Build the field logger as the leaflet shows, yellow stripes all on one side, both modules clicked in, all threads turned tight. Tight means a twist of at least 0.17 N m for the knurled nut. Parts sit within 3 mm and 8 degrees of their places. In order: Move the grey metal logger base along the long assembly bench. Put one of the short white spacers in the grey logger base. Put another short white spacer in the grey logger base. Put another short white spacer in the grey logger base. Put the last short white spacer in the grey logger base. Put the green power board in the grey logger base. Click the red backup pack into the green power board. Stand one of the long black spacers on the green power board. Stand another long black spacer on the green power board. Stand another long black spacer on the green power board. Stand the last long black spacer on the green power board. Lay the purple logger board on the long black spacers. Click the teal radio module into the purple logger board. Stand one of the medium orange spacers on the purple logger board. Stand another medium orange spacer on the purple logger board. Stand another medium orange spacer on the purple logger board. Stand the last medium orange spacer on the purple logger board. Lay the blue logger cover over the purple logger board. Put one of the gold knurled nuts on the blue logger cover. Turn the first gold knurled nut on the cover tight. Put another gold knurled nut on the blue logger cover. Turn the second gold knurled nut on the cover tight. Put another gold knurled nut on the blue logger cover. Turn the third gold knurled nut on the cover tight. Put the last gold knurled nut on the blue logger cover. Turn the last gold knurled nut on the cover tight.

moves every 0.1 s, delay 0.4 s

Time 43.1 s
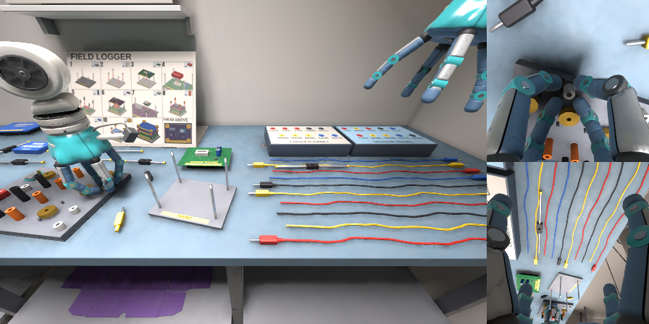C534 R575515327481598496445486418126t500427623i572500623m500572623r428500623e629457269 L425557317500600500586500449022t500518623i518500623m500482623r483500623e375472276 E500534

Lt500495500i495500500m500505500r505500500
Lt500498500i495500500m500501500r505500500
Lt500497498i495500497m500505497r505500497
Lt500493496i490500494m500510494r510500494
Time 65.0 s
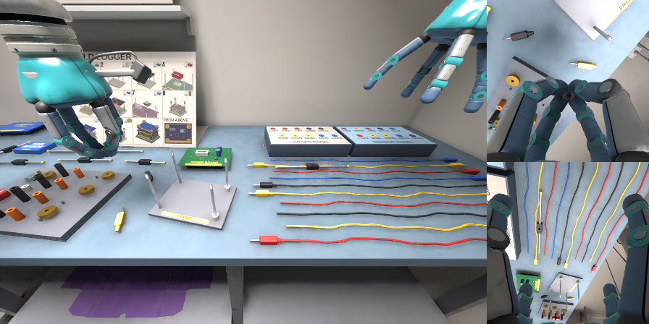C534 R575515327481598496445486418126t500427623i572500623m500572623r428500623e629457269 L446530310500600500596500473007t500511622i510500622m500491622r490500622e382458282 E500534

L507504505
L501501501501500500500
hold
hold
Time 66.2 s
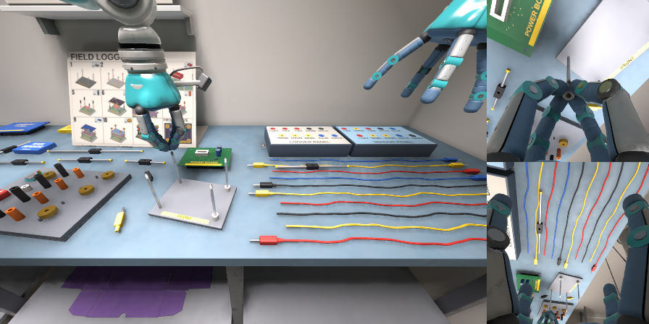C534 R575515327481598496445486418126t500427623i572500623m500572623r428500623e629457269 L463536323500600500595500469007t500511622i510500622m500491622r490500622e400464293 E500534

hold
hold
L500507499e502501501
L500516499i488501494r512501494
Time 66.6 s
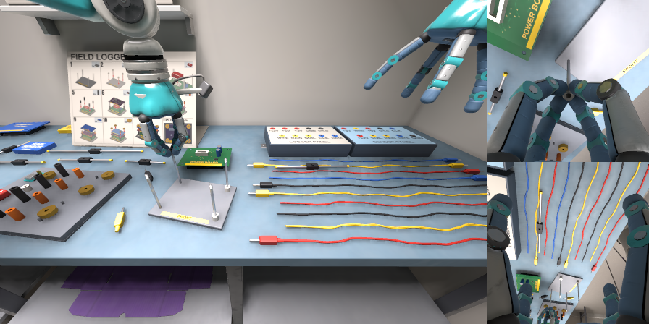C534 R575515327481598496445486418126t500427623i572500623m500572623r428500623e629457269 L463539323500600500595500469007t500511622i510500622m500491622r490500622e400466293 E500534

L500522499i488501494r512501494
L499526499i488501493r512501493
L500527499i488501493r512501493
L500524499i488501493r512501493
L500518498i488501493r512501493
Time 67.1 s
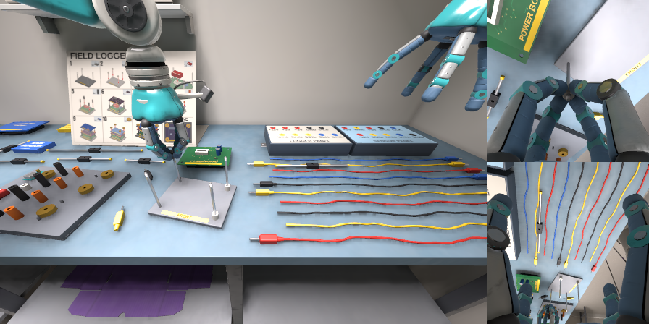C534 R575514326481598496445486418126t500427623i572500623m500572623r428500623e628457269 L463542323500600500595500469007t500511622i510500622m500491622r490500622e401466293 E500534

L500512499t500494497i491501495m500508496r509501495
L500506499t500498499i497500499m500503499r503500499
Lt500501500i501500500m500499500r499500500
Lt500502500i502500500m500498500r498500500
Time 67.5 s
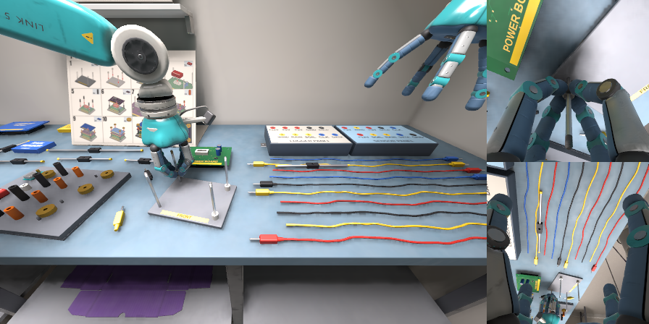C534 R575514327481598496445486418126t500427623i572500623m500572623r428500623e629457269 L463554323500600500595500470007t500511622i510500622m500491622r490500623e403473294 E500534

Lt500503500i503500500m500497500r497500500
Lt500504500i504500500m500496500r496500500
hold
Li504500500m500495500r496500500
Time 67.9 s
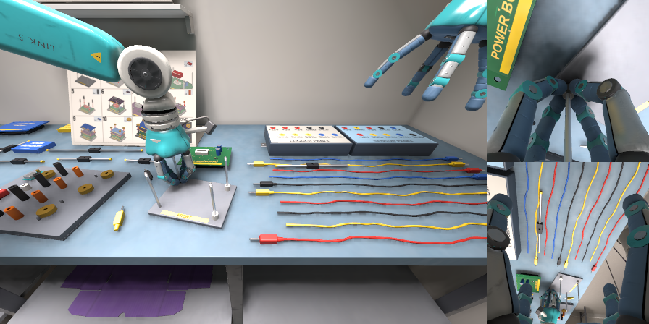C534 R575514327481598496445486418126t500427623i572500623m500572623r428500623e629457269 L463558323500600500595500470009t500512623i511500623m500490623r489500623e403476294 E500534

Lt500501500
Lt500501500
Lm500498500
Li501500500r499500500
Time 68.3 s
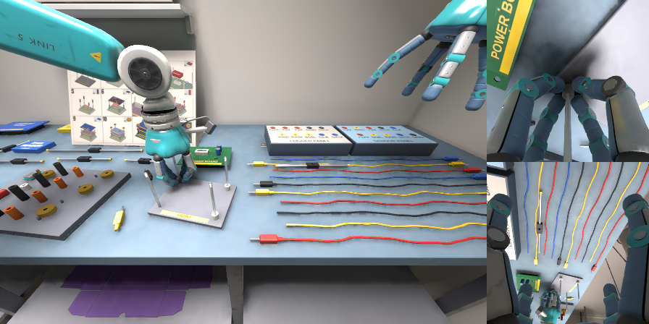C534 R575514327481598496445486418126t500427623i572500623m500572623r428500623e629457269 L463558323500600500595500470016t500516623i514500623m500487623r486500623e403476294 E500534

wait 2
L500484499
L500468499
L498456499
L494451499
